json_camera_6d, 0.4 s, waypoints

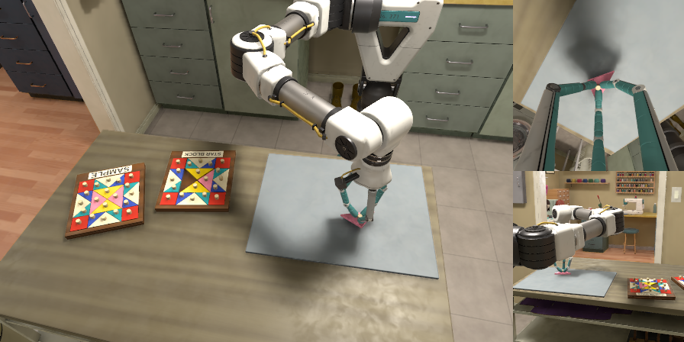R 251 108 859, 7 67 74, 3 -74 67, 7, tips 0 -11 198, 8 5 199, -8 5 199. Base. Camera 758, -7 -67 -73
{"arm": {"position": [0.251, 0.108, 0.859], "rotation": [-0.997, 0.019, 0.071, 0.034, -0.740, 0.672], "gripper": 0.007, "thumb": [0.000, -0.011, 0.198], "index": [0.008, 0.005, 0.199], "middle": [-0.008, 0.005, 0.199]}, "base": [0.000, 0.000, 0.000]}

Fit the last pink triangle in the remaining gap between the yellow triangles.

{"arm": {"position": [0.200, 0.079, 0.853], "rotation": [-0.976, 0.198, -0.094, -0.209, -0.710, 0.672], "gripper": 0.000, "thumb": [0.000, -0.005, 0.196], "index": [-0.001, 0.000, 0.196], "middle": [0.001, 0.000, 0.196]}, "base": [0.000, 0.000, 0.000]}
